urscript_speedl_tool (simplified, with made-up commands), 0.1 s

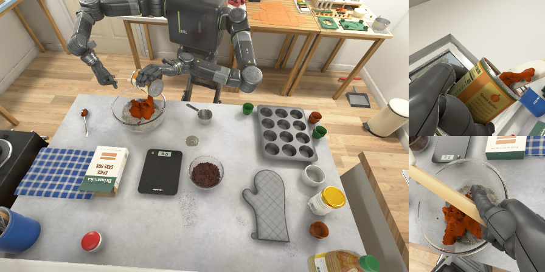R -379 683 796, 73 61 31, -4 49 -87, 0, tips 64 99 75, 23 44 58, 5 45 53, -13 42 47, -28 38 45. L -215 574 637, -48 48 -73, 46 85 25, 57, tips 17 -10 123, 21 -84 124, 4 -81 125, -12 -82 121, -28 -87 109. Base. Camera 865, 3 82 57, 100 -4 0

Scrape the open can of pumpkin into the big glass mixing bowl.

right: speedl(in_tool([-0.031, -0.060, 0.021, 0.52, 0.28, 0.32]), a=5)
right: rq_move(255)
right: set_thumb([0.000, 0.000, 0.000])
right: set_index([0.000, 0.000, 0.000])
right: set_middle([0.000, 0.000, 0.000])
right: set_ring([0.000, 0.000, 0.000])
right: set_little([0.000, 0.000, 0.000])
left: speedl(in_tool([0.005, -0.007, -0.003, 0.39, -0.17, 0.08]), a=5)
left: rq_move(143)
left: set_thumb([0.000, 0.000, 0.000])
left: set_index([0.000, 0.000, 0.000])
left: set_middle([0.000, 0.000, 0.000])
left: set_ring([0.000, 0.000, 0.000])
left: set_little([0.000, 0.000, 0.000])
set_base([0.000, 0.000, 0.00])
